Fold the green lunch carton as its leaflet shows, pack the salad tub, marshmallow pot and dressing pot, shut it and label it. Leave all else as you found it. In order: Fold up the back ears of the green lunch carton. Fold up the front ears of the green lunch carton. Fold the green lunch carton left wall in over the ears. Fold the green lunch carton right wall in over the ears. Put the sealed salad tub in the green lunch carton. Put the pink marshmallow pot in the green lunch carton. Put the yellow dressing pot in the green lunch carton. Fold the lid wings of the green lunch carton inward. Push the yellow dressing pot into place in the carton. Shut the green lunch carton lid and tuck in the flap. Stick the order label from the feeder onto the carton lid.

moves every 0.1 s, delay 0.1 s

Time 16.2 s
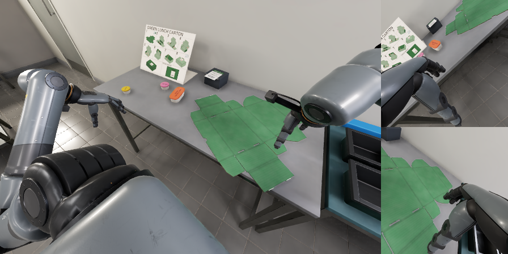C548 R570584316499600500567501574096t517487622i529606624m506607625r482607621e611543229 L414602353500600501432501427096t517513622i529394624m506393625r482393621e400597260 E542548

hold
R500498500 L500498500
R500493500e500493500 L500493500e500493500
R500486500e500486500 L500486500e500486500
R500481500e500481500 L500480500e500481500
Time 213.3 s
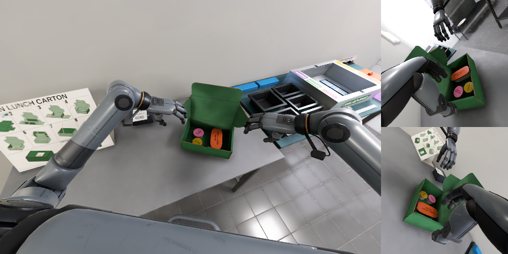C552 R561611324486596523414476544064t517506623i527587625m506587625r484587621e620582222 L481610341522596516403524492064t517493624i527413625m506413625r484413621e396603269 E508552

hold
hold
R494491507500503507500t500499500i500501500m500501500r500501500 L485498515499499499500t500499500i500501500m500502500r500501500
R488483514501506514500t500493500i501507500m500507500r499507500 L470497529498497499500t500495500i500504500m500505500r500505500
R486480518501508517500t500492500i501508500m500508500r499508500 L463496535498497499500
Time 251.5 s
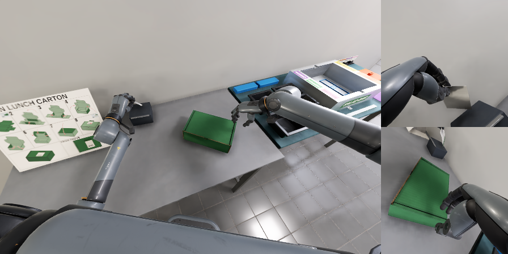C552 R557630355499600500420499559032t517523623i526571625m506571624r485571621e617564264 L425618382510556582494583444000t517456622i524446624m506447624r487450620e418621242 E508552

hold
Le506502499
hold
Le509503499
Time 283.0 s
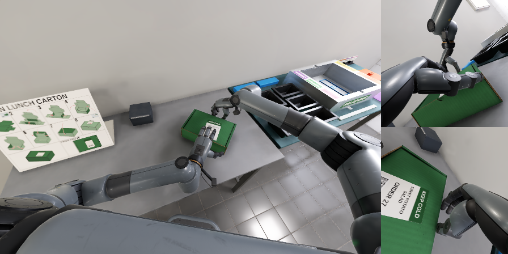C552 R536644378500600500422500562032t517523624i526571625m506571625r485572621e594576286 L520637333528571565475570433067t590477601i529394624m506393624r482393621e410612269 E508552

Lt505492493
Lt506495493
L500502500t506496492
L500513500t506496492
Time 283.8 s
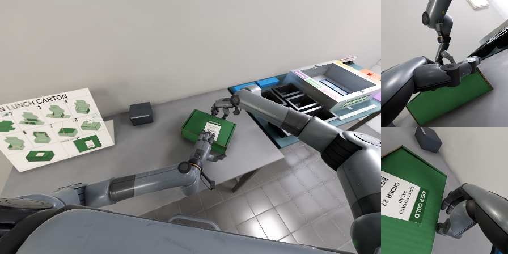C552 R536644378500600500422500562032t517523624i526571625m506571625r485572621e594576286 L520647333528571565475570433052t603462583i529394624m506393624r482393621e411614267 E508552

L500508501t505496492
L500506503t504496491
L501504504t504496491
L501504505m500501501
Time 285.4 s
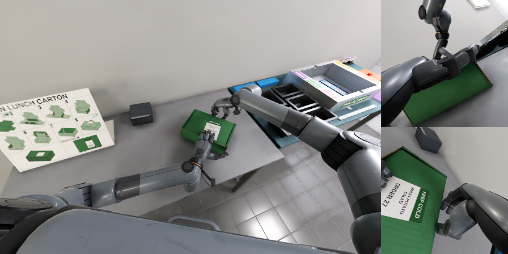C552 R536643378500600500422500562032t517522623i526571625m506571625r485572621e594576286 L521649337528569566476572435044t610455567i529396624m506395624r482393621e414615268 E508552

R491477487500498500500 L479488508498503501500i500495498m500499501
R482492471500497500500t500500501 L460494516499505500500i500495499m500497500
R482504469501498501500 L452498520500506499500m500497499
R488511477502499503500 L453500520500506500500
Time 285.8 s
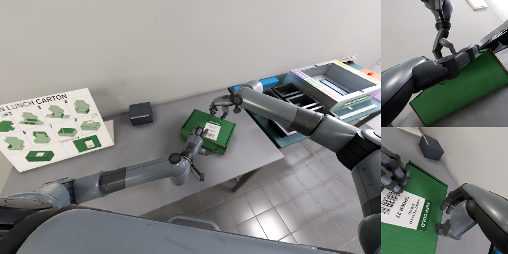C552 R532635371500600501420500560033t517522623i526571625m506571625r485572621e599572284 L509646342531571564473571435045t610455567i529393623m506395626r482393621e404609270 E508552

R495513488502499503500 L464505516500505500500i500501500
R499512495501499502500t500501500 L477509511500503500500
R498507491 L489511505
R494507483500500501500t500501500 L496510501
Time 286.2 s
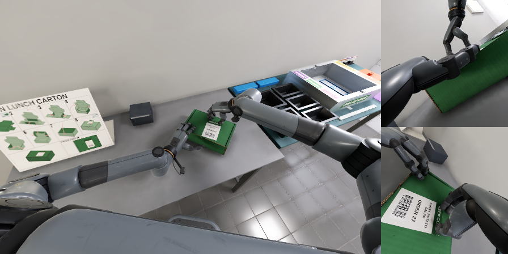C552 R530639366497600504420495559032t516523623i526571625m506571625r485572621e602575280 L496648348535571561468571437044t610455567i529397625m506393625r482393621e393599270 E508552

R492507480 L500506500
R492507479 Li501495498
R492507479t503497501 L500503501
R492507479 Li501495498m500501500
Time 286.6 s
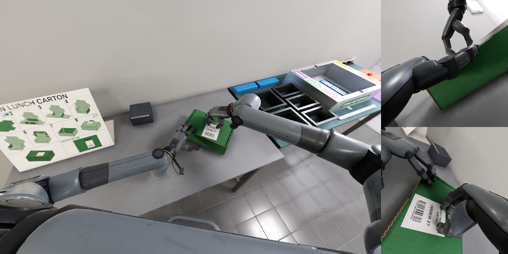C552 R526639358496600504420495559030t515525623i526571625m506571625r485572621e605576277 L495650348535570562469571437045t610455567i529395624m506392625r482393621e393600269 E508552

R492507478t504496501 Li501495498m500502500
R493507478 Lm500503500
R493506479t504496501e505502492 Li500498499m500504500
R492506480498500500500t504495501 Li500502501m500505501
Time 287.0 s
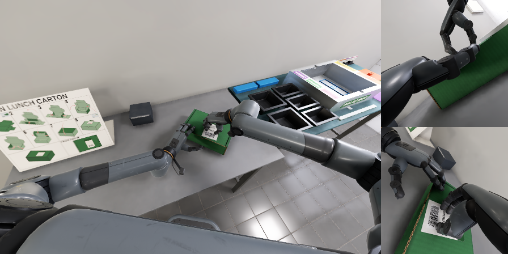C552 R523639349496600504420495559030t516524623i526571625m506571625r485572621e608577273 L495650348535570562468571437047t610455567i529391622m506392624r482393621e393600269 E508552

R493506487495500495500 Lm500506501
R495506496492501491500 Li500501501m500506502
R501504509494501493500 Li500502501m500506502
R507504518t499500500 Lm500506503
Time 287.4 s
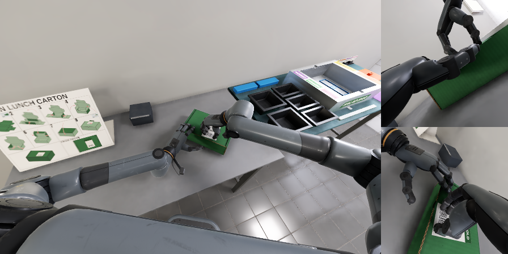C552 R520640345504600497420505560033t520520624i526569624m506569624r485572621e606577275 L495650348535570562468571437046t610455567i529393623m506393624r482393621e393600269 E508552

R511504523t497502500 Li500503501
R512504525i500503501m500503501 Li500504501
R512504525t498502499 Li500504501m500506500
R511505525i500504501 Li499505502m500503499
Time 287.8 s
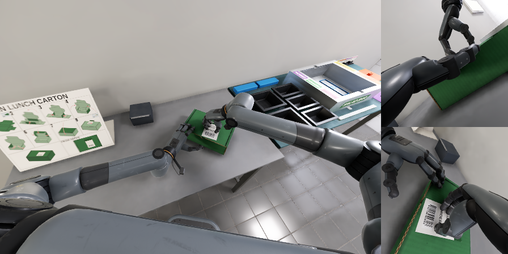C552 R524639355505600496420506559031t517522624i526569624m506570624r485572621e603575279 L495650348535570562469571437044t610455567i529395624m506394626r482393621e393600269 E508552

R511505525m500503501 Lm500500499
R511505523 Lm500500498
R508505515i500504501m500503501 Li500504501m500499498
Ri500504501 Li500502501m500500499
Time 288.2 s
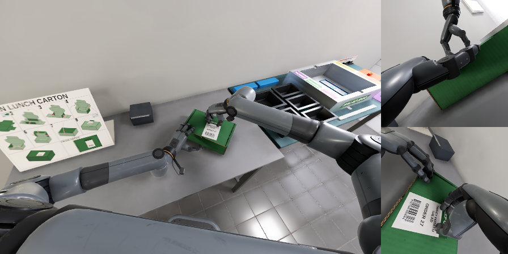C552 R527639364505600496420506559031t517522623i526570624m506570624r485572621e600574283 L496650348535570562469571437044t610455567i529396624m506393624r482393621e394600269 E508552

Ri500504501m500503501
Ri500504501 Li500505501m500500501
R502506503t500497500i501508501m500506501r500503500 Lt496509512i500503501m500506502r500503500
R505506508t500491501i501514501m500513501r499509500 Lt479526533m500508501r501508500
R509504513t500486500i502522499m500520500r499513500 L500500501t455535547i500504501m500502501r501509500
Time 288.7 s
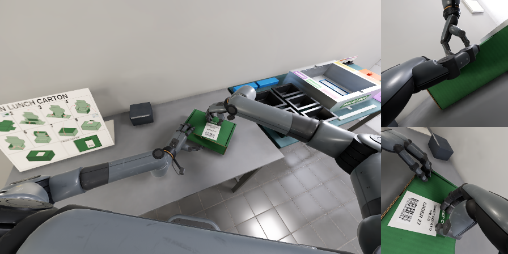C552 R528639364505600497420506559033t517522623i526571625m506572624r485572621e599574284 L496650348535570562469571437046t610457569i529395624m506393624r482394621e393600269 E508552

R510493510500500500500t500483500i503529498m500520500r499514501 L498488498t428529544i499507502m500502501r500501500
R512482501501500502500t500487500i503526497m500522498r499512500 L493474497t430525526i499508500m500508500r500504500
R519477484502502502500i501506499m500508499 L482468499500503500500t453516510m500508500r500503500
R527481470501503501500i499493501m500499500e533484470 L471470500500506500500t479510501i500502499
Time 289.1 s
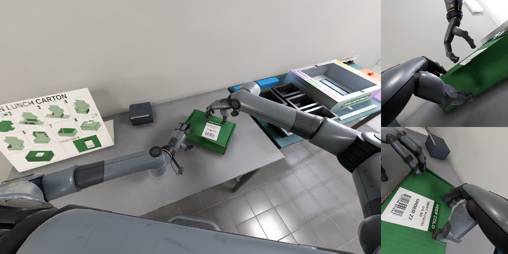C552 R532635366503600497420504559075t517505624i528599624m506594625r484588621e601572281 L494644346535571561469571436078t544494623i528402625m506397625r483399621e390596268 E508552

R531485464501504501500i499489502m500493501 L466473501500508500500t488504500
R533487464500504501500m500494501 L465475503500508500500
R533488465500503501500 L464476504500508500500
R533488465500503501500 L466478504500507500500e484465482
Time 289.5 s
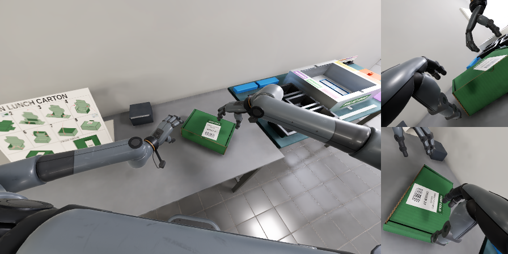C552 R544628353501600499423502564074t517502624i528592625m506593625r483591621e615565267 L480632347541571557462570440084t519504624i528404624m506403625r483403621e378577267 E508552

R532487464500504501500 L480486502500504500500
R530487466500504500500 L493496500
R519493479 L499500500
hold
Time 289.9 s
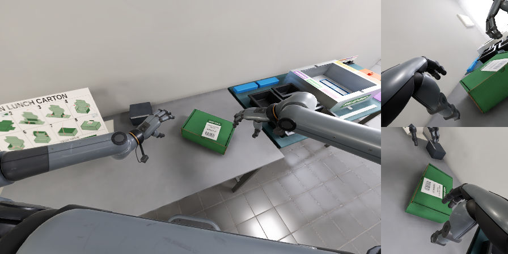C552 R558622337500600501427500568073t517502624i528591625m506592625r483591621e624554249 L471626348545571554458570443084t517504624i528404624m506403625r483403621e374567262 E508552

hold
R500500502
hold
hold
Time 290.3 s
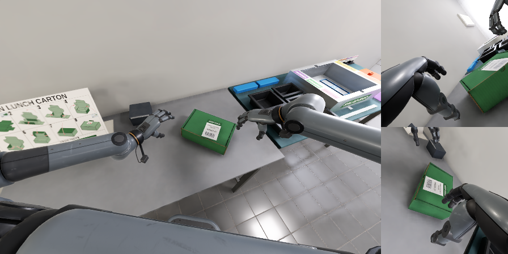C552 R560622335501600500427501568073t517502624i528591625m506592625r483591621e625552246 L471626348545571554458570443084t517504624i528404624m506403625r483403621e374567261 E508552

R500500499
hold
L500500500
hold
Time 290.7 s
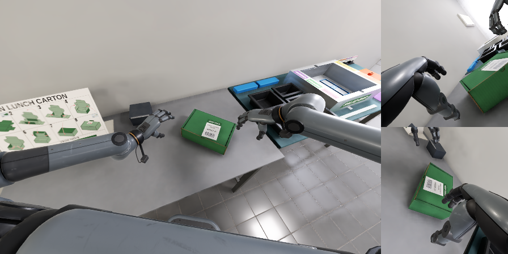C552 R560622336501600500427501568073t517502624i528591625m506592625r483591621e624552246 L471626348545571555458570443084t517504624i528404624m506403625r483403621e374567262 E508552

hold
hold
hold
hold
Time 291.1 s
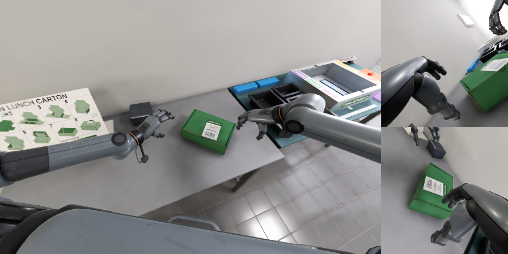C552 R560622336501600500427501568073t517502624i528591625m506592625r483591621e624552246 L471626348545571555458570443084t517504624i528404624m506403625r483403621e374567262 E508552

hold
hold
hold
hold
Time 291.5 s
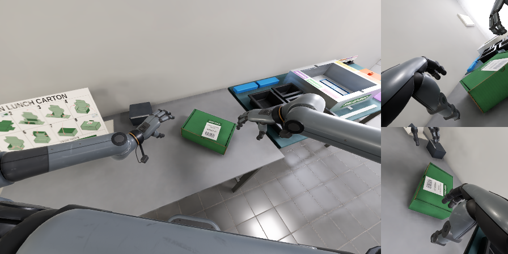C552 R560622335501600500427501568073t517502624i528591625m506592625r483591621e624552246 L471626348545571555458570443084t517504624i528404624m506403625r483403621e374567262 E508552

hold
hold
hold
hold
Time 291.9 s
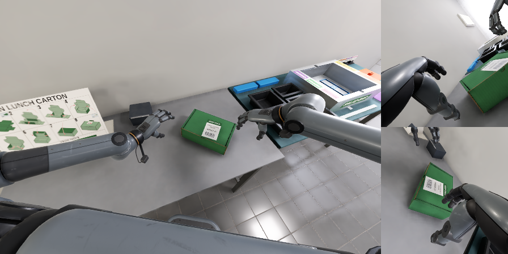C552 R560622335501600500427501568073t517502624i528591625m506592625r483591621e624552246 L471626348545571555458570443084t517504624i528404624m506403625r483403621e374567262 E508552

done
